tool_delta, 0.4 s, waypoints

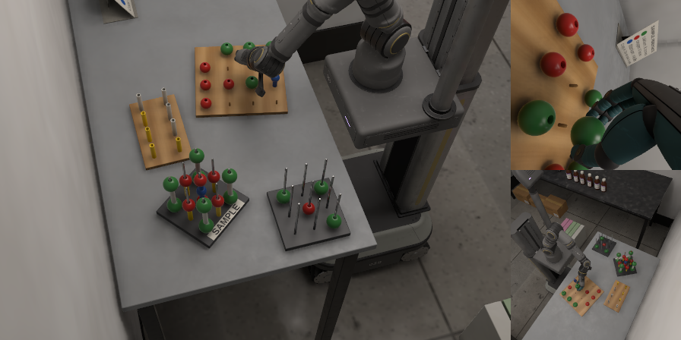R 7 1400 1251, 29 82 49, -86 0 51, 31, tips 13 16 104, 18 60 106, 4 60 105. Base. Camera 1484, 1 84 54, 100 -1 0

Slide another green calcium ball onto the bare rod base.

R539432424489500485486t501513497i499489497m500495498 B501500500
